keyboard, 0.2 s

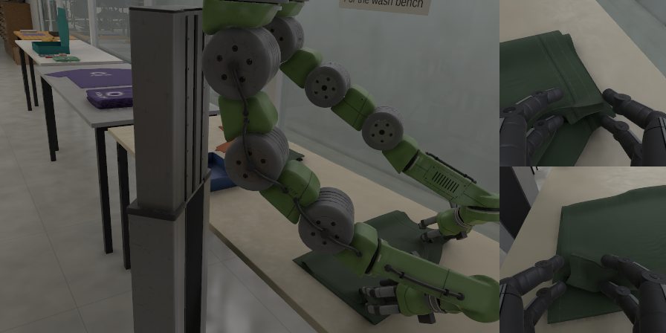R 328 620 798, -46 55 70, 85 4 52, 43, tips 18 -30 147, 18 30 147, -18 30 146, -18 -30 147. L 586 621 1102, -3 70 71, 99 -8 13, 45, tips 18 31 147, 18 -30 147, -18 -32 146, -18 30 147. Base. Camera 1459, 2 38 93, 100 -6 0

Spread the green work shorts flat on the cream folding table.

R> d1 r2 s1 k1 l1 L> d1 r1 k1 l1
